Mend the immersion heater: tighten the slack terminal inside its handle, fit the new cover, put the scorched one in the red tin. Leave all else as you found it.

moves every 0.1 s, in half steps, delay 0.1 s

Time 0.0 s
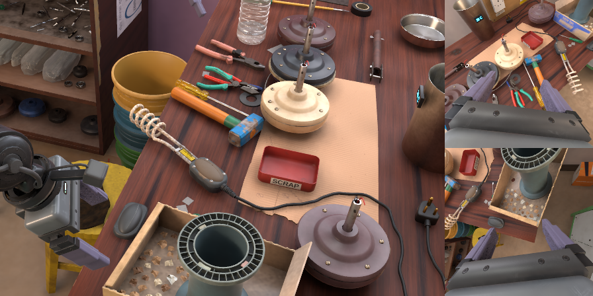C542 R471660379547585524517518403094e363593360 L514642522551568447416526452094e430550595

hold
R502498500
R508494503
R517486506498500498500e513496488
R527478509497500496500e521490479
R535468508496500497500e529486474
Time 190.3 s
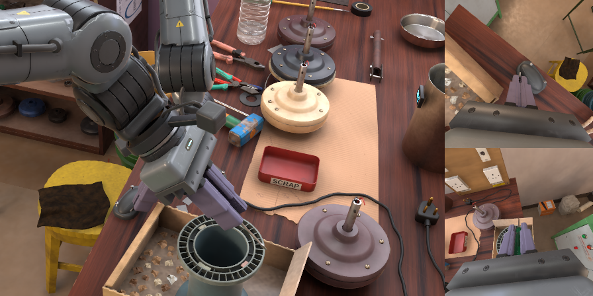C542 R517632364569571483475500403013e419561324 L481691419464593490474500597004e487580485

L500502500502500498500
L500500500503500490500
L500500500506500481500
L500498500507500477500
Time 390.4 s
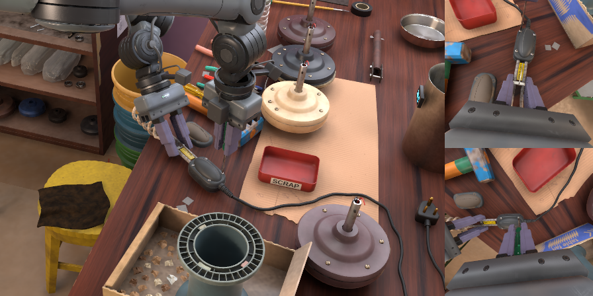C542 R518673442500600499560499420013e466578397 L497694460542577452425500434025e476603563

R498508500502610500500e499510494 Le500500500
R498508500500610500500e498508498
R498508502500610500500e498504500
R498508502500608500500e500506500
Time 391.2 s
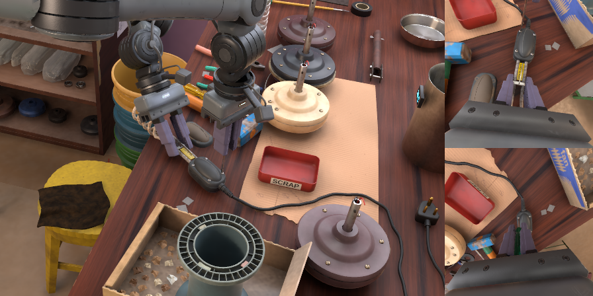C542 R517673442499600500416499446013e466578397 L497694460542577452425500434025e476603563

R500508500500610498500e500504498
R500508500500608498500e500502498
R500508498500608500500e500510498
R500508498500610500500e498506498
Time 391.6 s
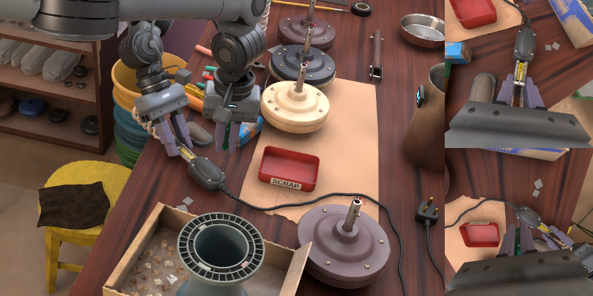C542 R518673442500600500403500524013e466579397 L497694460542577452425500434025e476603563

R500508498500610500500e500500500
R500508498500610500500e502504500
R500508498500610500500e500504498
R500508498498602500500e500500500
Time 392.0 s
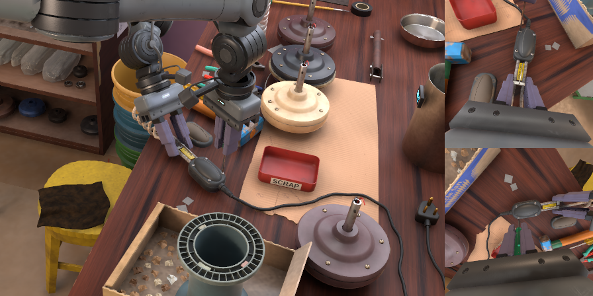C542 R518673442500600501451499587013e466579397 L497694460542577452425500434025e476603563

R500508498498564500500e500500502 Le502498498
hold
R498508498500506498500
hold
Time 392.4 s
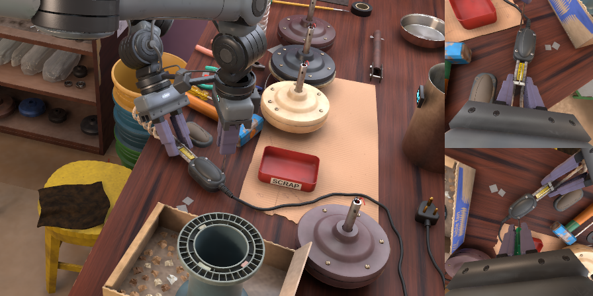C542 R518673442500600500477500597013e466578397 L497694460542577452425500434025e476603563

hold
R500500498
R500494498500494500500
R500494498500458500500
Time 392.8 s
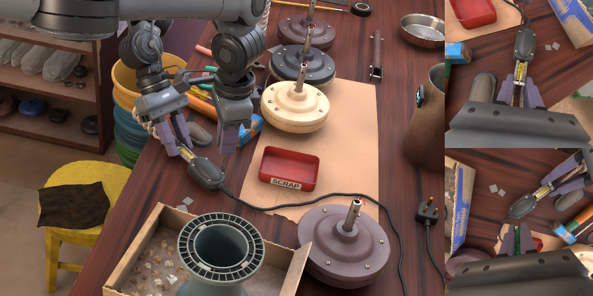C542 R518673442500600500475500597013e466578396 L497694460542577452425500434025e476603563

R500496500500420500500
R500500502500404500500
R500500500500402500500e499472510
R498500500500400500500
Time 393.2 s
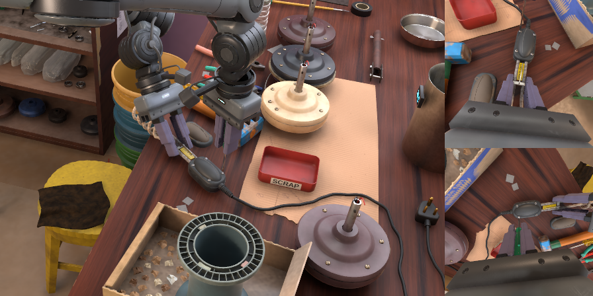C542 R518673442500600500426500567013e466575397 L497694460542577452425500434025e476603563

R500498498500400498500
R500500500500400500500
R500500500500400500500e499492506
R500500500500400500500e501504496
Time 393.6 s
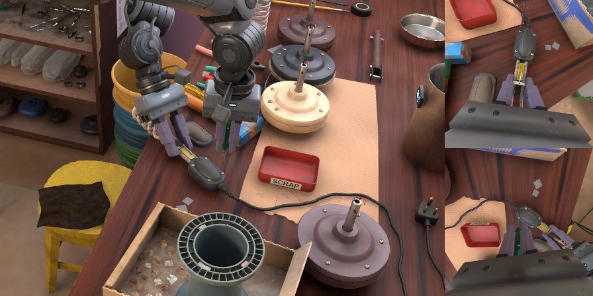C542 R518672442500600500400500496013e465569400 L497694460542577452425500434025e476603563

R498500498500402500500e500500500
R500500500500402500500e500496500
R500500500500400500500e500502500
R500500500500400500500e501504494
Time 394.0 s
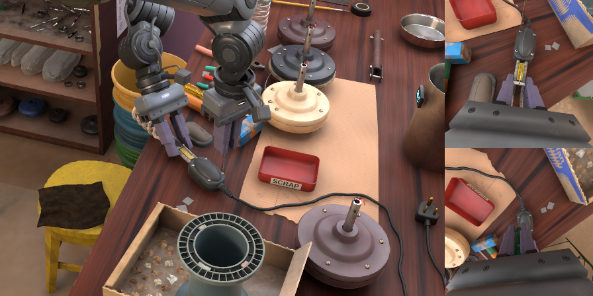C542 R517672442500600500438500421013e465569400 L497694460542577452425500434025e476603563

R500500500500400500500e501504496
R500500500500398500500e500498502
R502500500500400500500e500494500
R500500500500400500500e500500500
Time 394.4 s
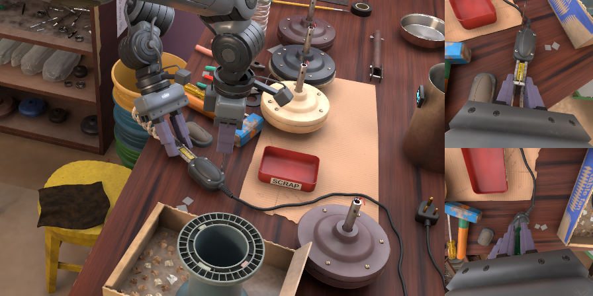C542 R517673442500600500501500400013e466569400 L497694460542577452425500434025e476603563

R500500498500406500500e500498500
R500506500500442500500e501508496
R500512500500488500500
R500510500500540500500
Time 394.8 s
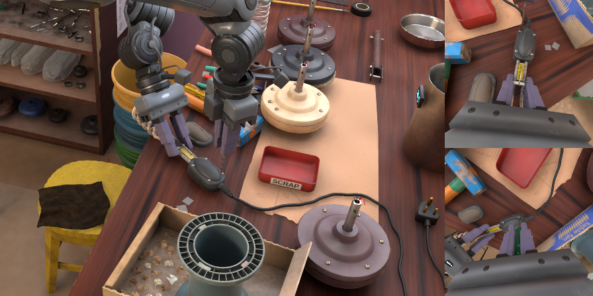C542 R517673442500600500552500415013e466569400 L497694460542577452425500434025e476603563

R500508500500582500500
R500508500500598500500
R498508500500602500500
R498508500500604498500e501524490
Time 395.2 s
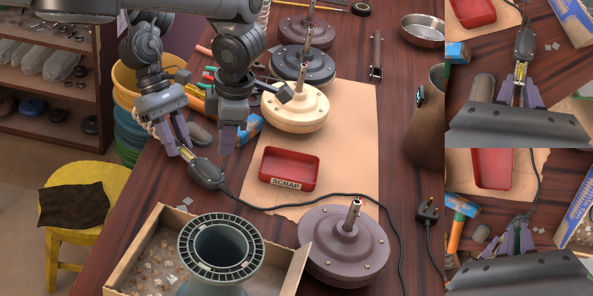C542 R518673442499600500496500400013e466574398 L497694460542577452425500434025e476603563

R500506500500604500500e497522494
R500506500500602500500e497520496
R500506500500602500500e500512498
R500506500500604498500e500502498
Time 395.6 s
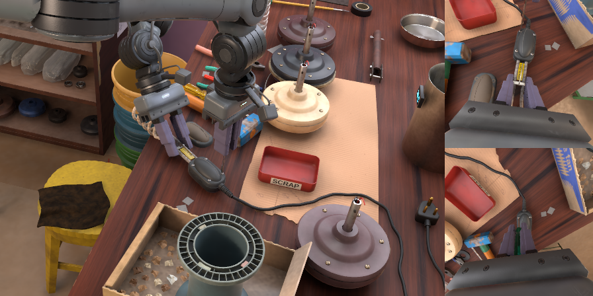C542 R517673442500600500421500438013e466579397 L497694460542577452425500434025e476603563

R500506500500604500500e500502500
R500506500500602500500e500506500
R500506500500602500500e500502500
R500506500500604500500e502500502
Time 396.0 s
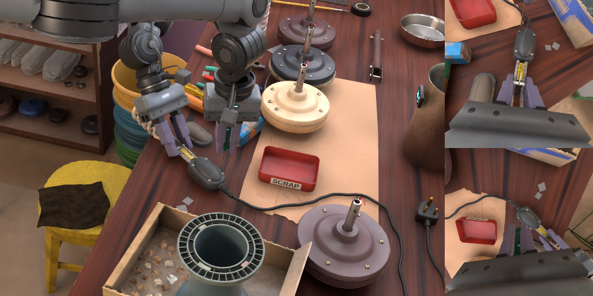C542 R518673442500600500401500511013e466579397 L497694460542577452425500434025e476603563

R500506500500604500500e502508500
R500506500500602498500e499504496
R500506498500602498500e502500498
R500506498500604500500e498504498
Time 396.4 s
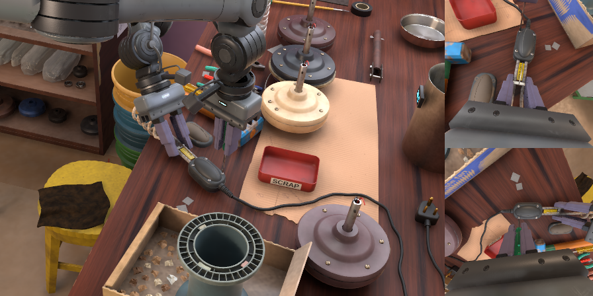C542 R518673442501600500436500577013e466579396 L497694460542577452425500434025e476603563

R498506498500598502500e500502502
R498506500500562500500
hold
hold
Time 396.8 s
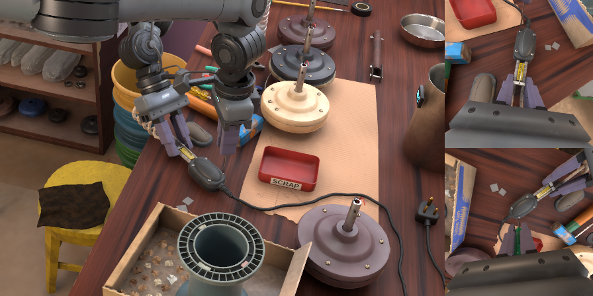C542 R518673442501600500476500597013e466579397 L497694460542577452425500434025e476603563

hold
R498482498 L500500500500500500520
R498462498500498500500
R501462492501478494500
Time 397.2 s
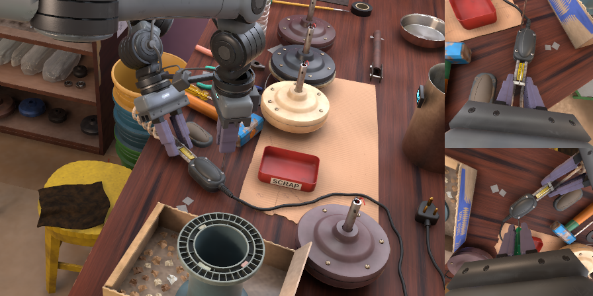C542 R518669442501600500476500597013e466576395 L497694460542577452425500434025e476603563

R500476484500454488500e497462458 L500496500
R499486476498436484500 L500476498
R499492474495428480500 L501454504502500500520
R497494474491424479500 L501444526504500503500
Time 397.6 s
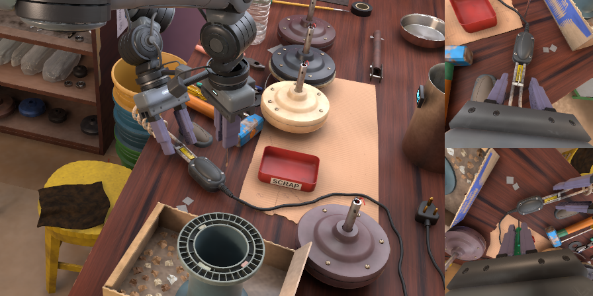C542 R517666437512599501436507577013e464569384 L497688460543577452425500434058e476599564

R499492474489422479500e486462457 L502446548507498507500
R499492474485422480500e485462464 L506464576512496513500
R498490472483422478500e483460466 L506486594516496514500
R499490474481424476500 L504494580514496512500
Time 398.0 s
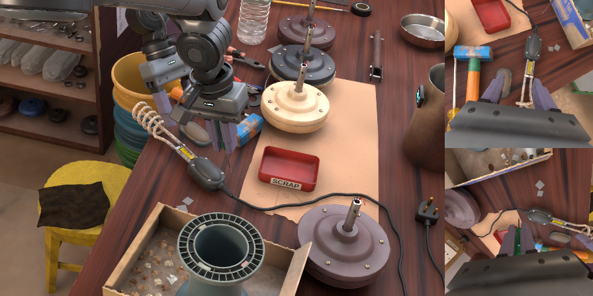C542 R517664431528596503407526525013e461560376 L498680476537583459426500432058e471590575

R498492472477426477500 L503498554509498509500
R498492472473426477500e486482468 L501500526
R499492474471426478500e485488466 L501500508502500502500
R498492472467428476500e485496464
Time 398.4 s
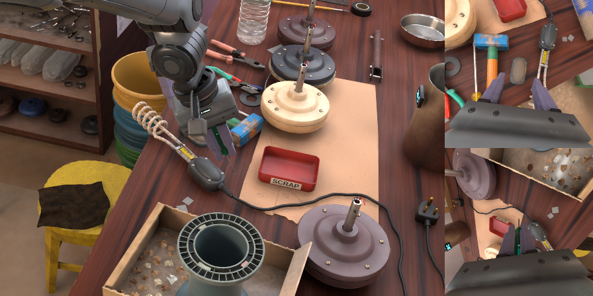C542 R517662426541591504413540472013e459556371 L499679483534586463427500432058e468588578

R498490472464430474500e482508452
R496490472462432475500e482508456
R497490474460432475500e480508456
R499490474456434475500e480518452
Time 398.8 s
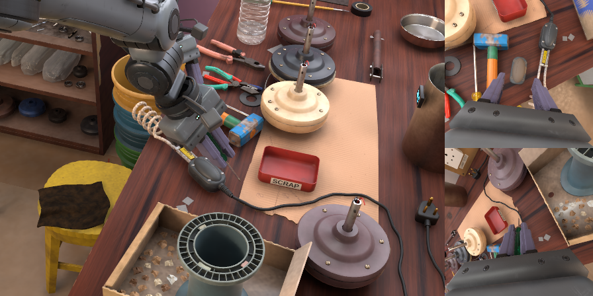C542 R516659419557582506456536418013e454557359 L499679483534587463427500432058e468588578

R498492472454438476500e477524451
R497492476457444477500e478520456
R497494478461452479500e476522457
R500494484472466484500e482518468
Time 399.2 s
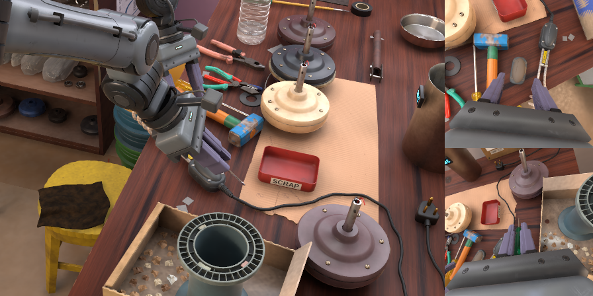C542 R515657414568573507500509400013e449561349 L499679483534587463427500432058e468588578

R499496490481480490500e487514479
R499498496489490495500
hold
hold
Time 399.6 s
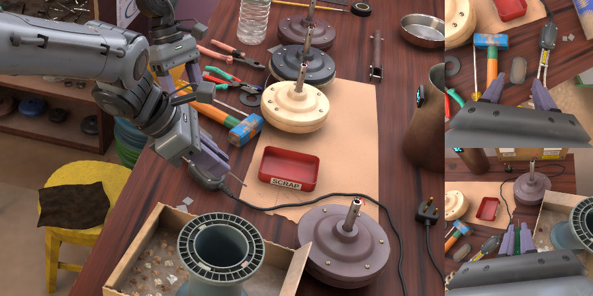C542 R515657412570571507510500400013e447563347 L499679483534587464427500432058e468588578

R500500500
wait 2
L509514489
L519526477
L528534470
L528538470
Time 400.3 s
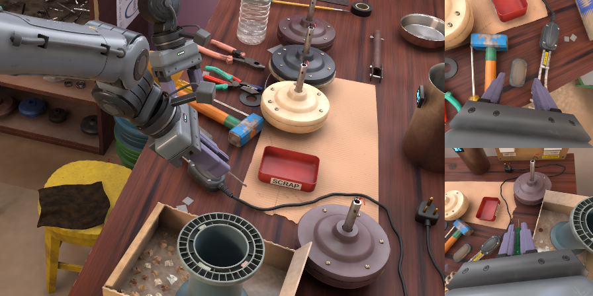C542 R515657412570571507510500400013e447563347 L502683480534587464427500432058e472590573

L519540479
L511536489
L504532497
L502526500
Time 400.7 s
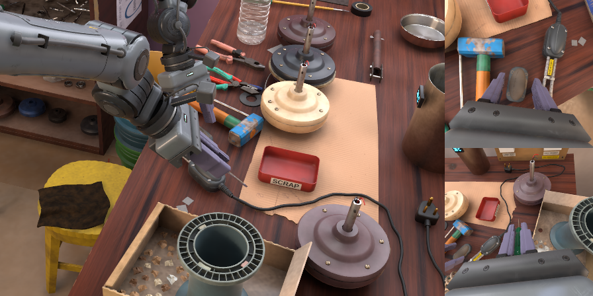C542 R515657412570571507510500400013e447563347 L505692475534587464427500432058e475595568

L500514500
L500504500
hold
hold
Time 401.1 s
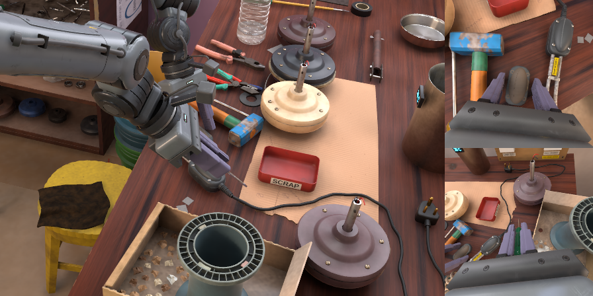C542 R515657412570571507510500400013e447563347 L505695476534587464427500432058e475596568

L500500500500500500460
L500500500500500500460
L500500500500500500460
hold
L500498500500500500460
L500498500500500500490
L500500500500500500490
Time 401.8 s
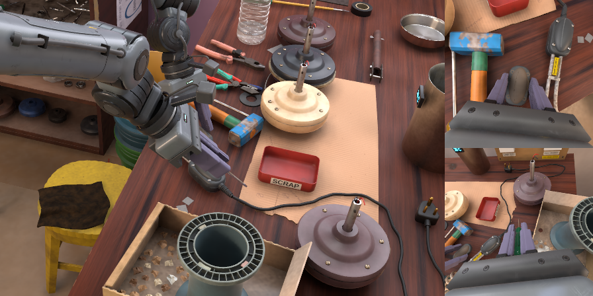C542 R515657412570571507510500400013e447563347 L505694476534587464427500432045e475596568

L500500500500500500490
L500500500
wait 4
L500478500
L500456500e503472506
L506440497500496500500
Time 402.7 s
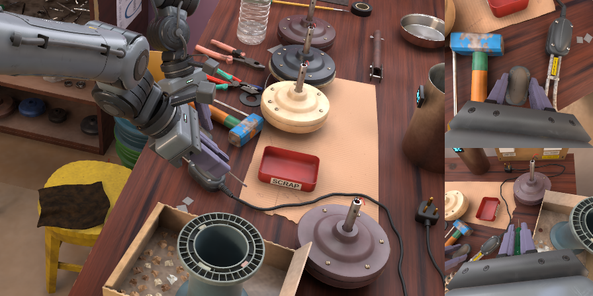C542 R515657412570571507510500400013e447563347 L505691475534587463427500432044e475593569

L515434492500492502500
L537446475502480502500
L559466458502466502500
L574482446502456502500
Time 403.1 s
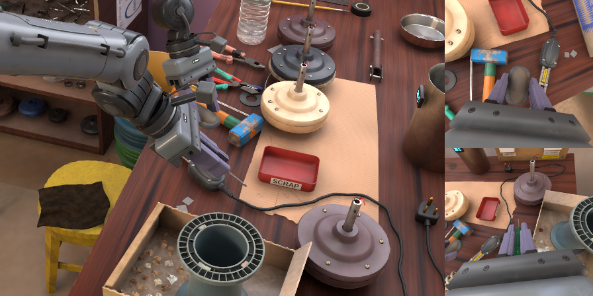C542 R515657413570571507510500400013e447563347 L509680473536587467433500426044e478589566

L580492445502452500500
L574496450500454498500
L565496455500460498500e530504407
L550496465500470498500e521500427
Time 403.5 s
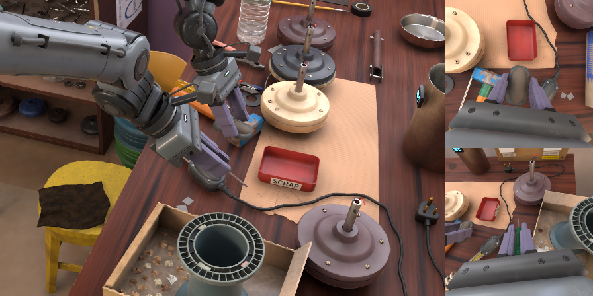C542 R515657412570571507509500400013e447563347 L528677460546587483465500406044e490590540

L533496476500480498500
L515500490500490498500
hold
hold
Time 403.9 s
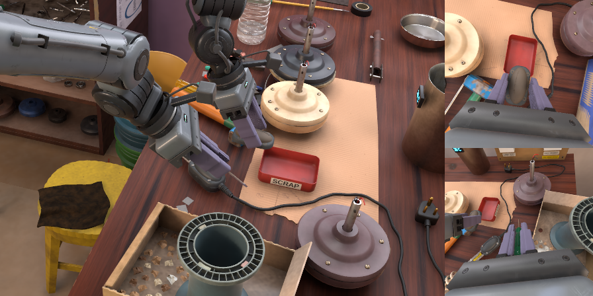C542 R515657412570571507510500400013e447563347 L534676456549587489478500403044e491590533

hold
hold
L526506495
L555514489
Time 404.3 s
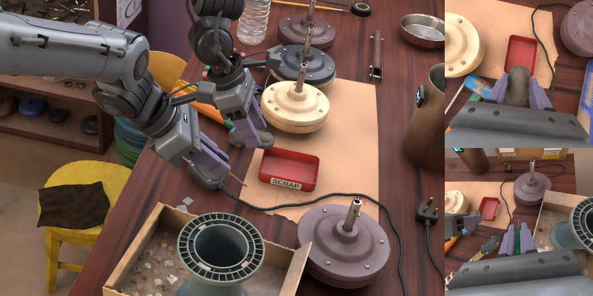C542 R515657412570571507510500400013e447563347 L536677455549587489477500403044e491591533

L576520482
L582524479
L561534486
L531544494
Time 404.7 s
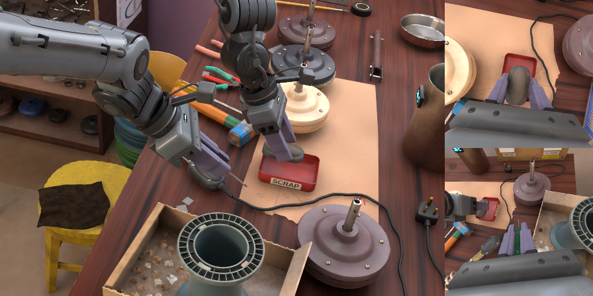C542 R515657412570571507509500400013e447563347 L552683452548587489478500403044e492594524

L510546497
L502538500
L500522500
hold
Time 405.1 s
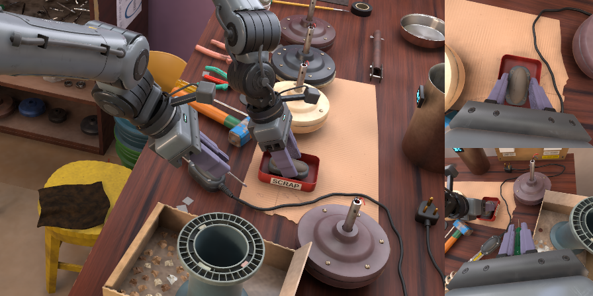C542 R515657412570571507510500400013e447563347 L553691451549587489477500403044e491598521

hold
hold
L500502500
L500506500
L500510500
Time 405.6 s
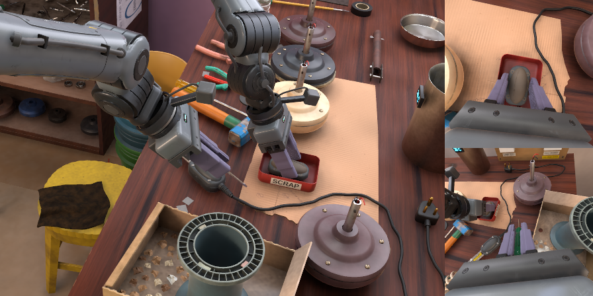C542 R515657412570571507510500400013e447563347 L553692451549587489477500403044e491598521

L500510500
L500510500
L500510500
L500500500
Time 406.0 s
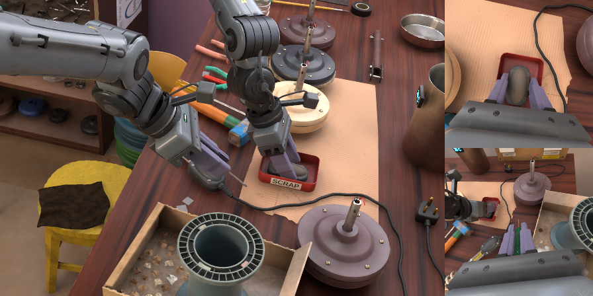C542 R515657412570571507510500400013e447563347 L553693451549587489477500403044e491599520

hold
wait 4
L500500500500500500510
L500500500500498500505
hold
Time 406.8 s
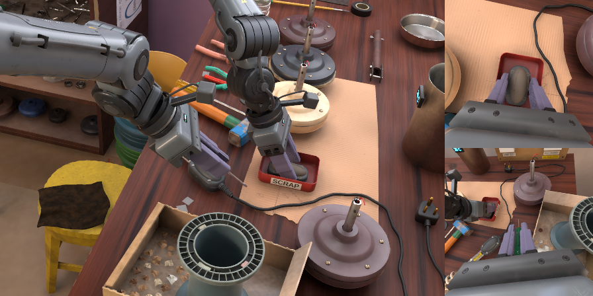C542 R515657412570571507510500400013e447563347 L553693451549587489478500403044e491599520

hold
hold
hold
L500492500
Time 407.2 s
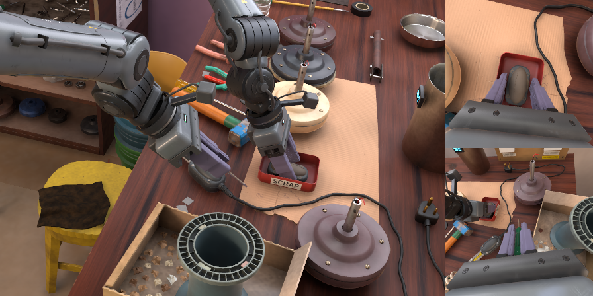C542 R515657412570571507510500400013e447563347 L553693451549587489478500402049e491599520

L500472500
L500454500498500500480
L496442503496498503500
R501502506504502499500 L486440504489492506500
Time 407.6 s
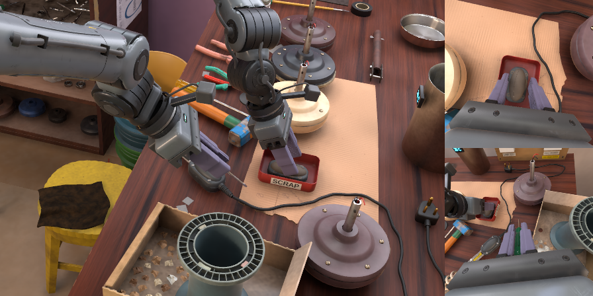C542 R515657412570571507510500400013e447563347 L553686451549587488478499402030e492595524

R505504524515504494500 L469442506475480511500
R508506545529508490500 L453446512464470519500
R509510567545512488500 L445448513459466524500
R513512581555514487500e508562503 L443448513457464526500
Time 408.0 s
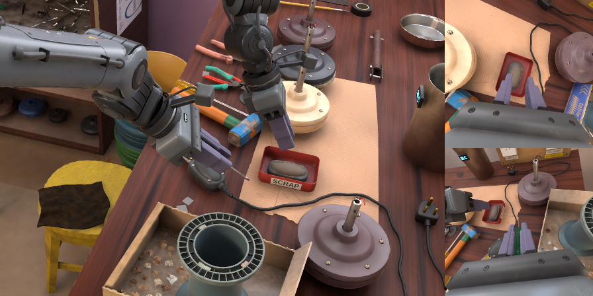C542 R517658420574565514505516401013e447571346 L545673453542588478497477403029e490593539

R513512583559512486500e505574505 L443448513459464529500
R513510583561510488500e501596508 L443446513460464531500
R512508579561508490500e502594518 L443446511460464533500
R509508571554504493500 L445456511466466535500
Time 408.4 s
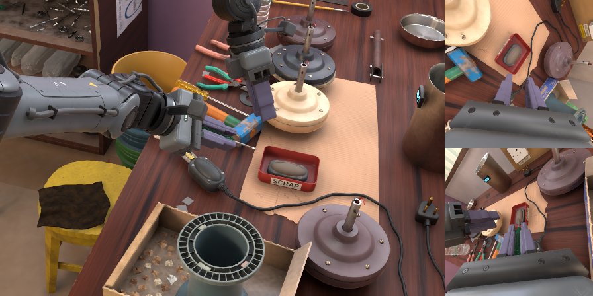C542 R519660436581550530500552415013e448584347 L534662456533587463526453415029e485593551

R509504553540502495500 L460474499472472530500
R506504533526500497500 L476498487479482523500
R502502514514500498500 L493516481489492511500
L504524483e505506489
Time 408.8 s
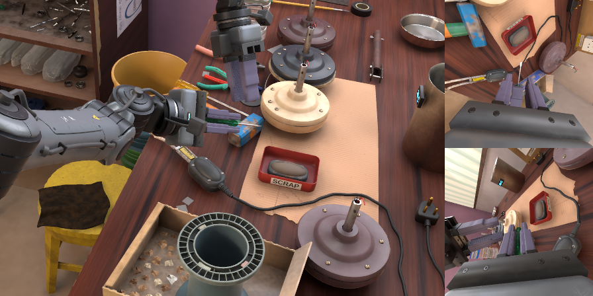C542 R521662448583535542500577436013e449598352 L525656456523583450554446436029e481596559

L505516489
L502506498500500500500
hold
L500500500
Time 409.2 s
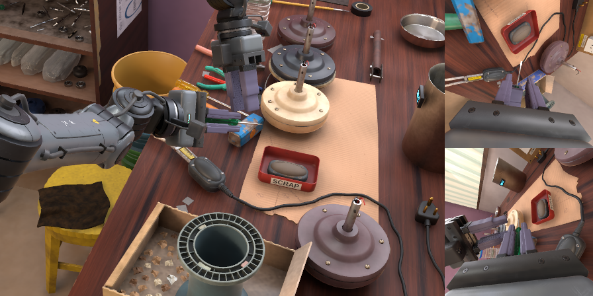C542 R521662448584534543500577437013e449598352 L526659454523583449555446436029e481596558

hold
hold
hold
L503510494
L506522487
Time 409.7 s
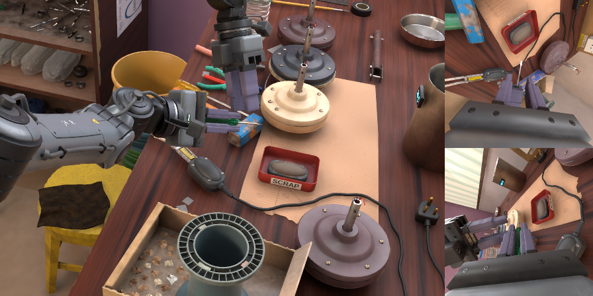C542 R521662448584535543500577437013e449598352 L526660453523583449555446436029e482597557

L506524485
L506520487
L503512492
hold
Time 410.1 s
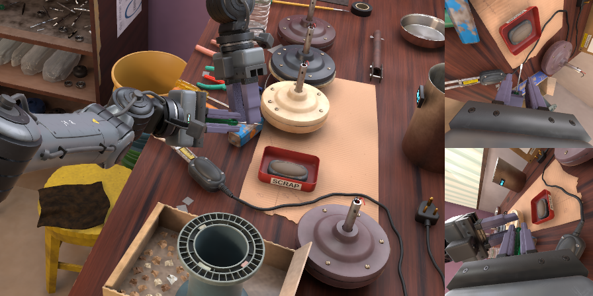C542 R521662448584535543500577437013e449598352 L527664451522583449555446436029e483599554

hold
L500498502500500500470
hold
hold
hold
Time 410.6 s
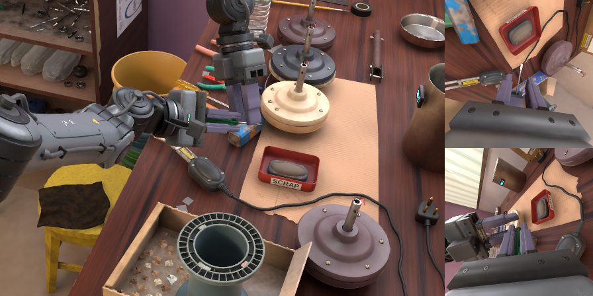C542 R521662448584535543500577437013e449598352 L527664451522583449555446436017e482599554

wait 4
R500500500500500500517
hold
hold
hold
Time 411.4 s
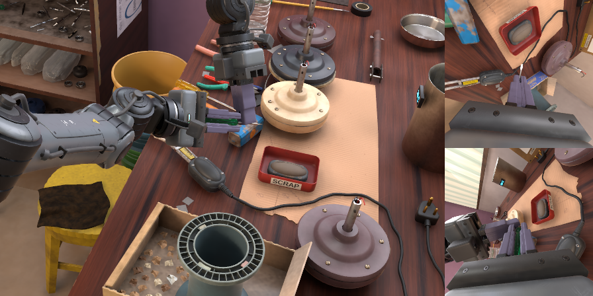C542 R521662448584535543500577437013e449598352 L527664451522583449555446436002e482599554

hold
hold
hold
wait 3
R489496493
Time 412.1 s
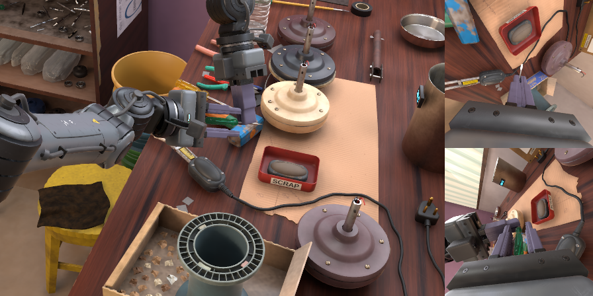C542 R521662448584535543500577437030e449598352 L527664451522583449555446436002e482599554

R468488484
R448480472e466504456
R435474464e455506445
R436470454494500501530e452494444
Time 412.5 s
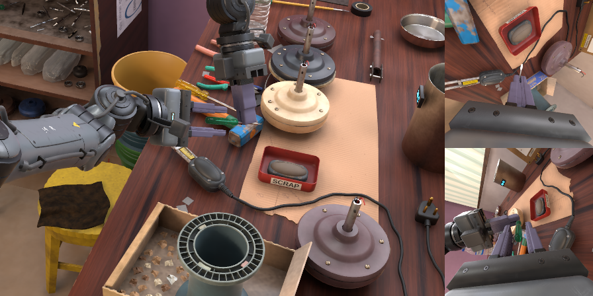C542 R511658443584535543500577436030e442598344 L527664451522583449555446436002e482599554

R452464442486502502500e441488437
R474462425474504503500e446460439 L498506488506504497500
R496462408461506507500 L490516469517512492500
R513458395455506508500 L481524446528520486500
